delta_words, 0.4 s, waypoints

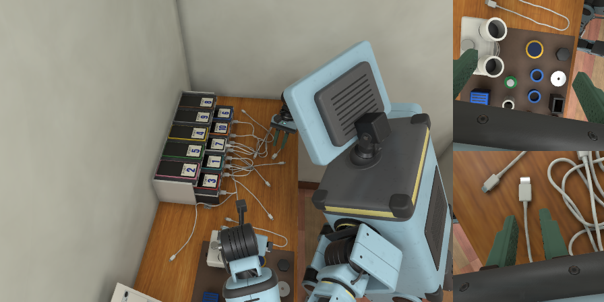R 178 1088 890, -23 86 -45, -90 -1 44, 26. L 17 847 355, 10 91 40, 97 0 -24, 110. Base. Camera 1125, -4 78 62, 100 5 0

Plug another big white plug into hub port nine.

R left 7 up 17 near 16 tipaway 0 open 1 L right 0 B500500500
